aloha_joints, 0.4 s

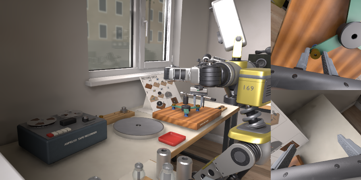R joints 78 67 -63 97 -116 80 41, 549 -404 952, 54 -14 -83, -24 -97 0, 110. L joints 86 -11 -95 84 -94 86 -149, 333 -141 813, 0 0 -100, 90 44 0, 32. Torso joints 314. Base. Camera -435 1052 1172, 76 -62 -19, -63 -77 1
[1.497, -0.190, -1.652, 1.461, -1.635, 1.497, -2.595, 0.29, 1.354, 1.170, -1.105, 1.687, -2.016, 1.394, 0.716, 1.00, 0.314, 0.000, 0.000, 0.000]

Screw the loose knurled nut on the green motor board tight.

[1.467, -0.188, -1.622, 1.462, -1.667, 1.528, -1.724, 0.29, 1.353, 1.170, -1.106, 1.688, -2.017, 1.392, 0.717, 1.00, 0.315, 0.000, 0.000, 0.000]
